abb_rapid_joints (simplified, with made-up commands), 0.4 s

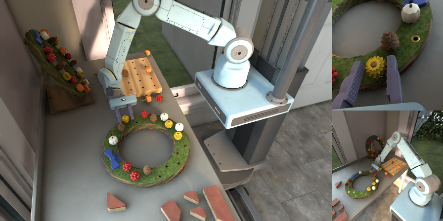R joints 23 59 19 98 39 68 13, 584 83 46, 0 90 -43, 100 0 1, 37. Torso joints 512. Base. Camera 644 758 724, -25 -68 -69, -94 34 0
MoveAbsJ [22.9,59.4,19.3,98.2,39.2,68.2,13.1], v10, fine, tool0;
g_MoveTo 36.7;
Set_torso [511.6];
Set_base [0.0,0.0,0.0];

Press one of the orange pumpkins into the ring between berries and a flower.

MoveAbsJ [23.3,56.4,18.9,99.0,36.8,69.8,14.0], v60, fine, tool0;
g_MoveTo 39.7;
Set_base [0.0,0.1,0.0];
